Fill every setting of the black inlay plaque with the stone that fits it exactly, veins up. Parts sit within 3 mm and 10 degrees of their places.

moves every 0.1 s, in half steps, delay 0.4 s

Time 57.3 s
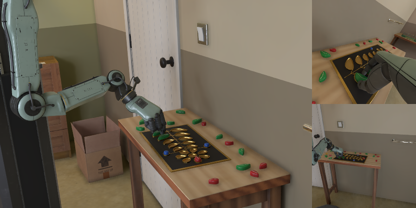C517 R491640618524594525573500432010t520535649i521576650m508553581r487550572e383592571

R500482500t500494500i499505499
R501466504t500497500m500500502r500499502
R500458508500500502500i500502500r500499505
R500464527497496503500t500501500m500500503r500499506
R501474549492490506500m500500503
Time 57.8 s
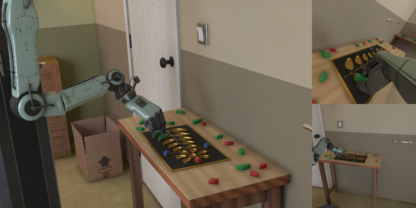C517 R491639618523594525573500432015t520532649i520579650m508553582r487550572e383592571

R501486576488484509500r500500503
R500496598487478511500m500500503
R499500611485476513500m500500503
R497502616483476512500
R497506618483474512500m500500502
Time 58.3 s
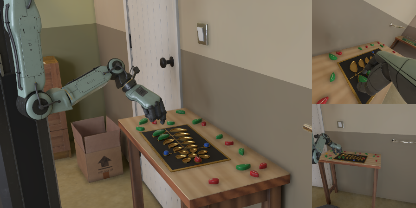C517 R491630626519596523576500435019t520530649i520583650m508553585r487549578e388593574

R495512616483474510500m500500502
R497516602486478509500
R497518583488482507500
R499514557493488504500
R499510533496494501500
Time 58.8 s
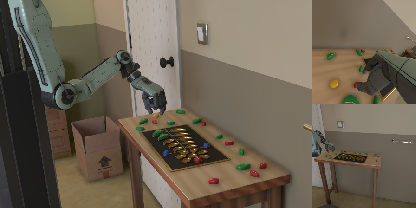C517 R489632657505599509589500455018t520530649i520583650m508553588r487549579e405591593

R499504512
R500500502
hold
hold
R501506502502494500500
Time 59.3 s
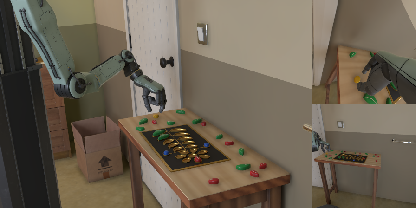C517 R488636674500600499594500466018t520530649i520583650m508552590r487549579e413586608

R501512504502486500500
R501518504500484500500
R501524504500484500500
R500522502
R500514500
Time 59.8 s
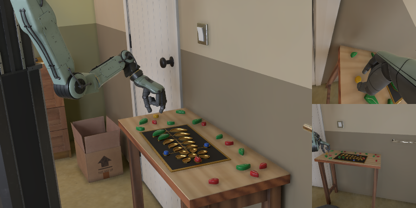C517 R489636675500600500595500469018t520530649i520583650m508552590r487549579e412586608

R500506500
hold
hold
Rt500503500i500496500
Rt500505500i500495500
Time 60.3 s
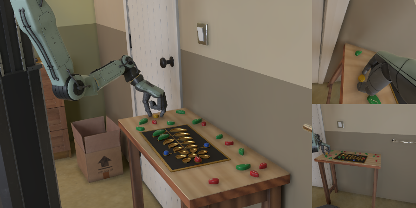C517 R489641675500600500597500477018t520530649i520582650m508552590r487549579e411587606

Ri500495500
Rt500504500i501494500
Rt500504500i501494500
Ri501493500
Rt500504500i501493500
R498504500t500502499i501495498m500500499
Rt500506498i501492497m500500497r500500497
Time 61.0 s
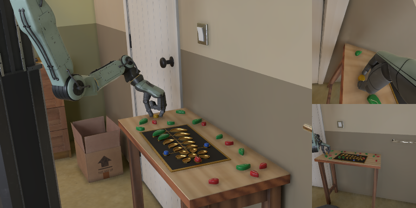C517 R489641675500600500597500477011t520535649i520579650m508553590r487549579e411587606

Rt500508498i501492497m500499496
R500498500m500500496r500500496
R500488500t501508498m500500496r500500497
R500472498m500500496r500500497
R501456496m500500496r500500497
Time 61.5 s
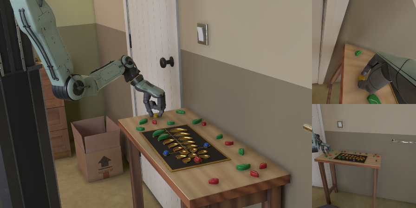C517 R489641675500600500597500477008t520536649i521575651m508553589r487549579e411587606

R504454482m500500496r500501497
R511464462500502500500
R519480435500504500500m500500496r500501497
R525494409500506500500
R529500392500506500500m500501497r500501497
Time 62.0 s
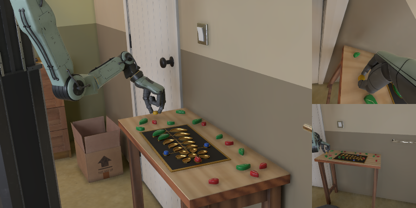C517 R489635675500600500597500477007t520537649i521574650m508553582r487549573e411587606

R534500383500506500500
R535500377500508500500
R533502376499508498500
R535502377499508498500
R535502377498508500500
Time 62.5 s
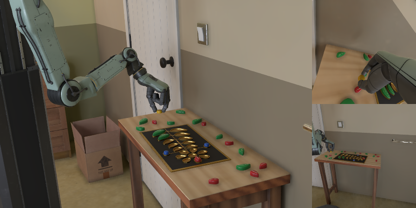C517 R494630655499600501596501474008t520537649i521574650m508553577r487550569e408590595

R533502376498508500500
R535500377498508500500
R535500377498508500500
R535502377499508498500
R535506377499508498500
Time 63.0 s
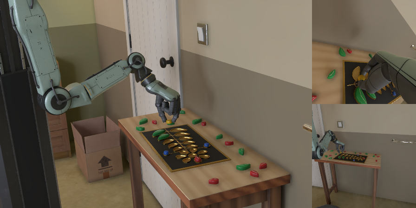C517 R504631621499600501594501467008t520537649i521574650m508554576r487551568e402592583

R537512377498508500500
R535516387496506499500
R529520402496506499500
R521518427499506498500
R515512454
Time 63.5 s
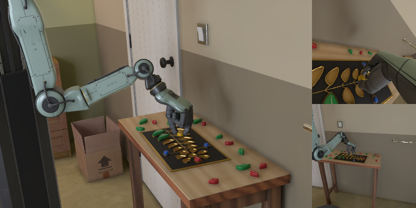C517 R513631586499600502592501460008t520537649i521574650m508554576r487551568e401592579

R507508477
hold
hold
hold
hold
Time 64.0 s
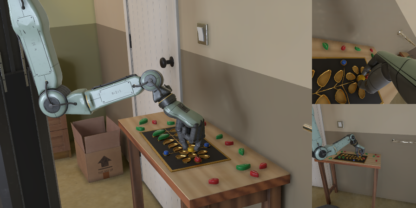C517 R520636562500600501590501456008t520537649i521574650m508554576r487551568e406592577

R500502500
R500506500t502508498m500500499r500501499
R500510500498502500500
R500512500
R500512500
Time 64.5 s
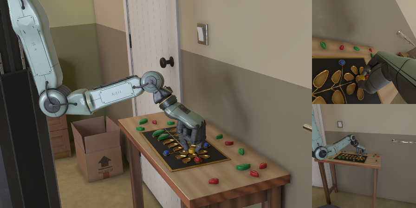C517 R521636561500600501590500456008t520537649i521574650m508554576r487551568e407592577

R500508500
hold
hold
R500502502t501506499i501495499
Rt500502500i500498500
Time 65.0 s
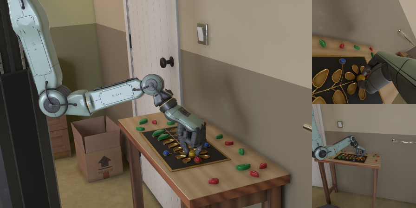C517 R521639561500600500589500455008t520537649i521574650m508554576r487552567e406592577

Rt500499500i500501500
hold
Rt500498500
Ri500501500
R500494500t500496500i499503500
R500482498t500495500i499504500
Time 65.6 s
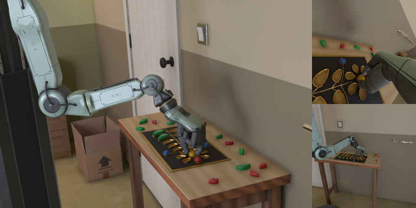C517 R521639562500600500589500455009t520537649i521576651m508554576r487552567e406592577

R502468499t500497500m500500502r500499502
R507462496502502500500m500499506r500497507
R524466485505506497500t500501500m500499507r500497508
R543476473507510496500r500498508
R565490460512516494500m500498505r500499506
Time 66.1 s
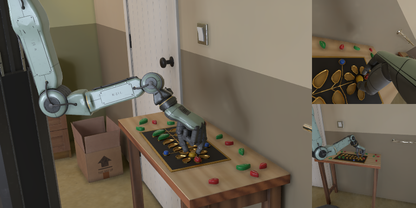C517 R521637561500600500589500455015t520532649i520579650m508554576r487552567e406592577

R584498448516522492500m500498505
R596500440517526490500
R601502437515528487500m500500503r500500501
R601508437514526485500t499500500m500501502
R596512442514526485500
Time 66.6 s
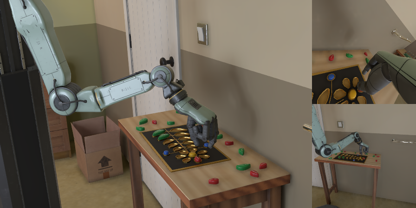C517 R532630555504600507584500446014t520532649i520580650m508551584r487548578e416590575

R586516448511524486500m500501502
R574520456509520488500m499501502
R550516469505516489500
R529510482502510492500
R512504493m500501500
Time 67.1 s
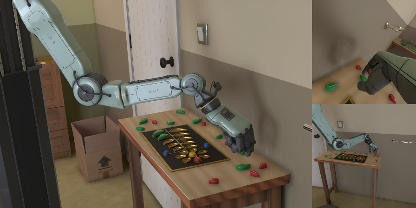C517 R560632539519596520569502428014t519532649i520580650m508551588r487548579e440581567

R502500499
hold
hold
R505506503
R511512507500502498500
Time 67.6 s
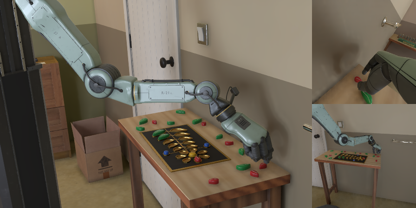C517 R571635533526594522562501421014t519532649i520580650m508552589r487548579e451574563

R512518509
R512524509498502500500
R507520504
R502514500
R500508500
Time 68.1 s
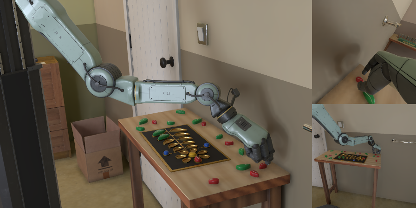C517 R572637534527594521561500421015t519532649i520580650m508553589r487548579e452573563

hold
hold
hold
Rt500502500i500497500
Rt500505500i500494500
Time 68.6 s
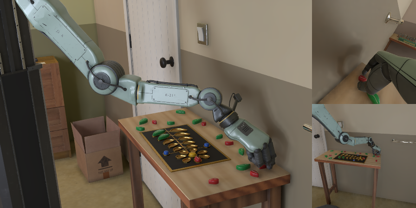C517 R574641535528594520561500420015t519532649i520580650m508553589r487548579e454571564

hold
Rt500505500i501494500
R500502500t500505500i501494500
Ri501494500
Rt500502500
Rt500504498i500496498m500500499
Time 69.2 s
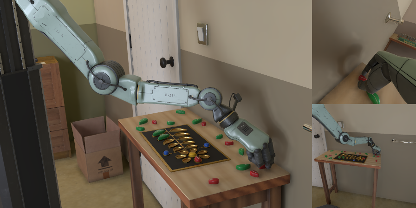C517 R574641535528594521561500420009t519535649i521576650m508553589r487548579e454571564

Rt500508497i501492497m500500496r500500497
Rt500509497r500500496
R500500500m500500496
R500492500t500507499i501494499m500500496r500500496
R500480500t500505499i500496499m500500496
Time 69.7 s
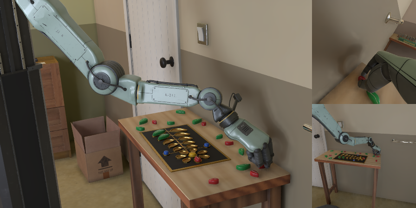C517 R574641535528594521561500420005t520537649i521571650m508553589r487548579e454571564

R498462500t501504499m500500496r500501497
R493452503500504500500t501504499m500500498
R481458512500514500500r500501499
R462474522502524500500
R440490535502538500500t501506499i501495499
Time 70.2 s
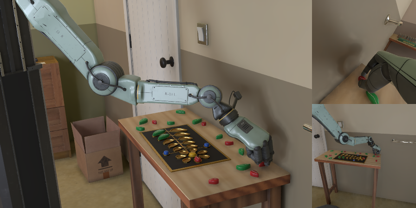C517 R573638535528594520561500420004t519538649i521571651m508553582r487548573e454572564

R424498544500550502500t501507498i501494498m500500499r500501499
R414502550500558502500t501508498i501493498m500500498r500501498
R410502553500562502500t501508498i501492497m500500497r500501497
R407508554500562502500m500500497
R412514551500560502500m500501497r500501498
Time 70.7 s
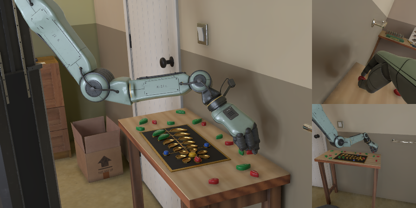C517 R563630540532594514540500408005t519538649i521571651m508553581r487549572e445578569

R424520546501554502500i501493498
R438520539501544502500
R455518526499530504500
R474512514500518502500
R488506506501508502500
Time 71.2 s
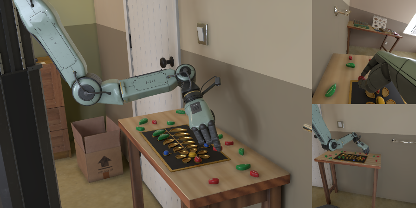C517 R539632553535594495484500401004t519538649i521570650m508554577r487551569e434584580

Rt501505499i501495499
R500500500t501504499i501496499m500499502r500499501
Rm500499503r500499503
Ri500496499m500499504
R500506500500504500500r500499503
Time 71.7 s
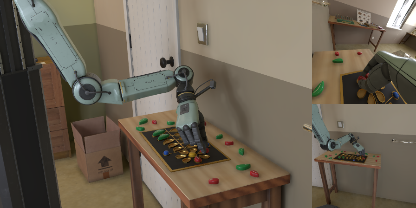C517 R530635558532594488465500406005t519538648i521571650m508554577r487551568e433584584

R498510500500508500500
R498516500500508500500
R500520500500508500500
R500518500
R500512500m500500501r500500501
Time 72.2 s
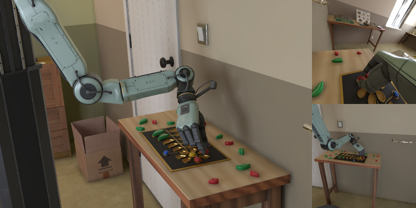C517 R530636558532594488463500407005t520538649i521571651m508553580r487550571e434584584

hold
hold
R500502500t500503499i500497499
R500504500t500501500i500499500
Rt500499500i500501500
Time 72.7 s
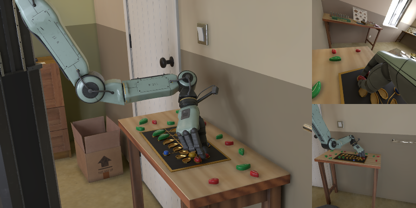C517 R530640558531594486459500409005t520538649i521571651m508553581r487550573e436583584

hold
R500504502t500499500i500501500
R501502502t500499500i500502500
R500492500t500496500i499504500
R500480500t500495500i499505500
R500466498t500497500i499505500m500500502r500500501
R500458492500498502500t499500500m500499504r500499504
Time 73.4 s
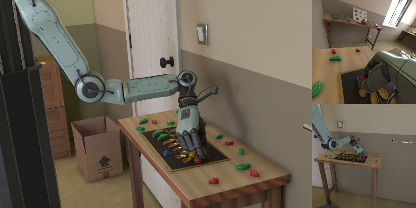C517 R530640558531594486459500409006t520537649i521572651m508553582r487550573e436583584

R501464471503492507500t500502500i500501500m500498505r500499505
R504476449504484511500m500499504
R504488421505474515500m500500503r500500503
R505498399506466520500m500501502
R506506386505462524500m500501502
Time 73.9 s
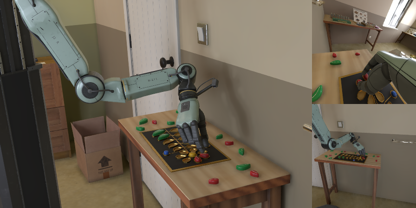C517 R530632557530594487460500408013t519533649i520578651m508552584r487549576e436583584

R507510384502460525500
R506516395501464523500
R506518413500470518500
R503514441499480512500
R502510466498488508500
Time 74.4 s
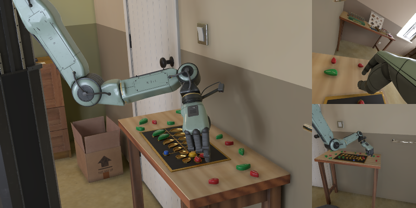C517 R530631532514599498488500401011t520535649i521578651m508552589r487549579e436583575

R501504486
hold
hold
hold
R502504500t500499500i500501499
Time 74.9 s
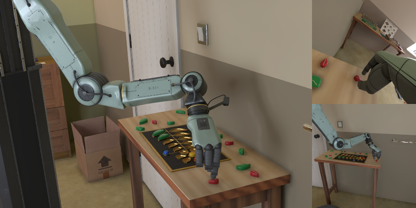C517 R531635515500600501509501400011t520535649i521578651m508552589r487549579e440580566

R504508501498498500500t500498500i500502499
R506514501
R506518499500498500500
R506520499
R504520499
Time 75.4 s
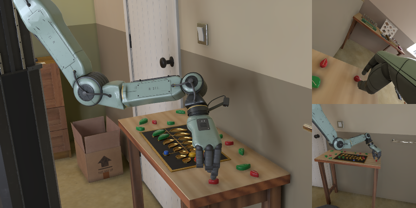C517 R531636515500600500510500400011t520535649i521578650m508553589r487549579e440580566

R502514500
R500508500
hold
hold
Rt500503500i500499500
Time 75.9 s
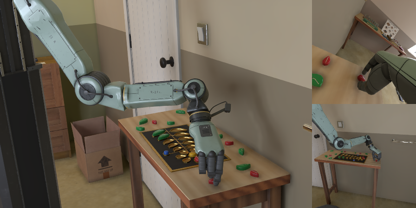C517 R532640515500600500511500401014t519533649i521580650m508553589r487549579e442580566

Rt500505500i500497500
hold
Rt500505500i500497501
Rt500505500i500497501
Ri500496500
Rt500504500i501494500
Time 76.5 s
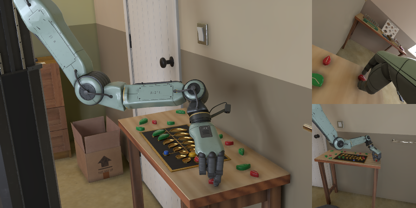C517 R533641515500600500511500401011t519535649i521578650m508553589r487549579e442580566

Rt500500499i500498500
Rt500504499i501495499m500500499r500500499
Rt501508498i501491497m500500496r500500496
R500498502
R500488502t501508498m500500496r500500496
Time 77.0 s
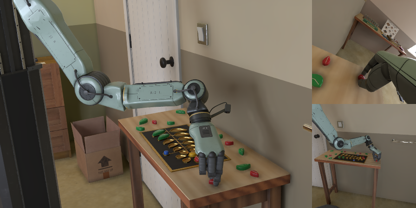C517 R533641514500600499511499401004t519540649i521574651m508553589r487549579e442580566

R500472500t501507498i501494498m500500496r500500497
R500456502t501505499i501496499m500500496r500500497
R496454516500496500500i500497499m500500496r500501497
R498466534500490500500m500500498
R497480557500486500500i500495499
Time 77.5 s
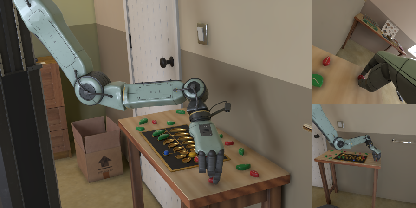C517 R533639515500600499511499401003t519540649i521573650m508553585r487549575e441580566

R495492581500482500500t500504499i500496499
R494500597502478500500m500500501r500500501
R493502607502474500500t501505499i501495499
R495504610500474500500t501506498i501494498m499500500
R495512610500474500500t501507498i501493498m500500499r500501499
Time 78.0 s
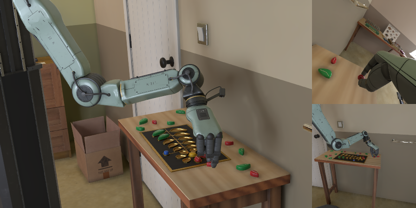C517 R532630524501600499519499402004t520540649i521573650m508553581r487550572e438582569

R495518601502476500500m500500497r500501498
R494520587502480500500t501508498i501492498r500501497
R497518567502484500500m500500497r500501497
R499512541502490500500m500501497
R499508520t501507498i501494498
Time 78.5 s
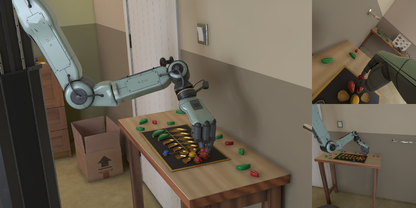C517 R530632554501600499542499409003t520540649i521573650m508553581r487550572e429586578

R501504506502498500500t500505499i500496499m500501500
R500500500i500497499m500499503r500499502
Rm500499504r500499503
Rm500499504r500499503
R500502500500502500500
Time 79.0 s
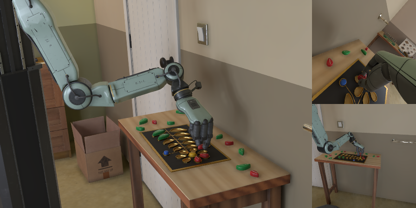C517 R529635567500600500551499414004t520540649i521573650m508554576r487551569e425588582

R500506500500504500500
R500512498500506500500
R500518498500506500500
R500518500t501504499m500500501r500499501
R500514500
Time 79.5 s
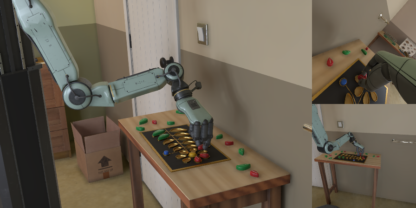C517 R529636567500600500551500414003t519541649i521574650m508553581r487550572e425588581

R500508500
hold
hold
R500502500t500502499i500498499
R500504500t500499500i500499500
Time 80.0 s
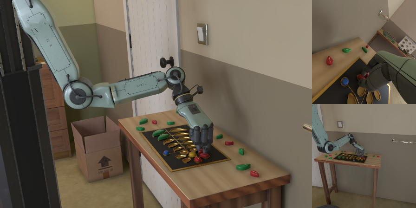C517 R529640567500600500548500412003t520540649i521573650m508553582r487549573e426587582

Ri500501500
Rt500499500
Rt500499500i500501500
R500500500t500498500i499502500
R500492500t500496500i499504500
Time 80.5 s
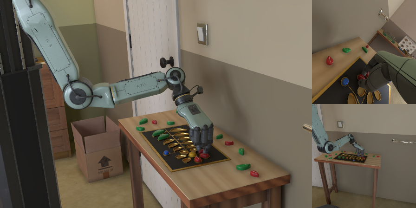C517 R530640567500600500548500412004t520539649i521574650m508553582r487549573e426587582

R500480500t500495500i499504500
R500466502i500502500m500500501r500500501
R503458507t500499500i500499500m500500503r500499504
R512464519503494497500i500499500r500499505
R520476536503488495500m500500503r500499505
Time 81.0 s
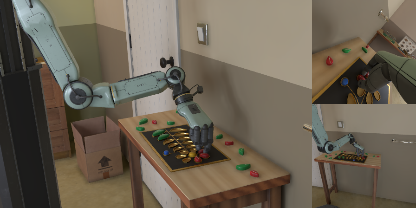C517 R530639567500600500548500412009t519537649i521577650m508553582r487549573e426587582

R530488554504482493500m499500503r500500503
R541498571506478491500r500500502
R545508580508476492500m500500503
R546514583509474490500
R544518576509476490500m500500502
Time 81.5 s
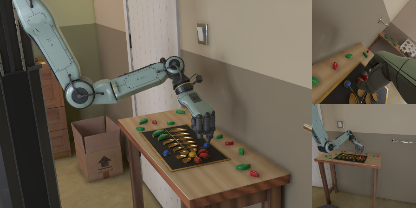C517 R533630573503600502554500416011t519535649i521577650m508553585r487548578e427587583

R535520562508480492500
R525514541508486494500
R513510524
R504506509502498499500
R501502502
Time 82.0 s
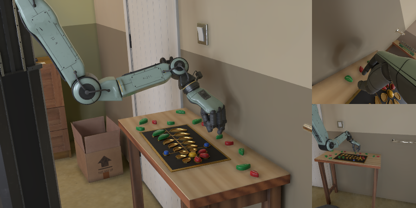C517 R545633595510599510571500430011t519535649i521577650m508552589r487548579e431585587

hold
hold
R501504502t500499500i500501500
R505510505500498498500
R506520508
R504526507500498500500
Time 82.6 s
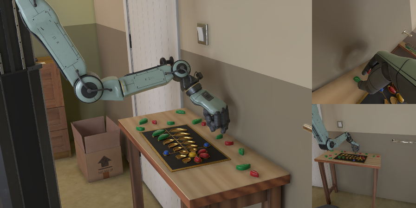C517 R548635600511599513574500433011t519535649i521577650m508552589r487548579e433584588

R503520505
R501512502
R500506500
hold
hold
